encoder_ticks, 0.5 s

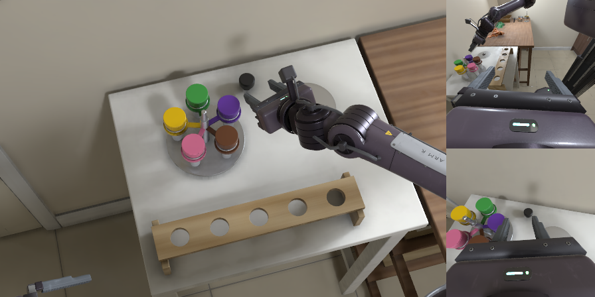R joints 29 67 -45 97 -22 -29 -95, 633 -377 137, 78 -3 -62, -4 -100 0, 48. L joints 63 69 -67 107 -55 55 -151, 401 121 288, -27 -91 -32, -94 32 -12, 110. Torso joints 791. Base. Camera 150 45 1323, 33 -22 -92, -57 -82 0
2384,2808,1536,3146,1802,1714,962,48,2763,2833,1281,3270,1420,2675,329,110,791,0,0,2048

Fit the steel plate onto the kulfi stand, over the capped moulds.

2272,2868,1504,3051,1982,1847,940,48,2763,2832,1280,3269,1419,2675,328,110,791,0,0,2048
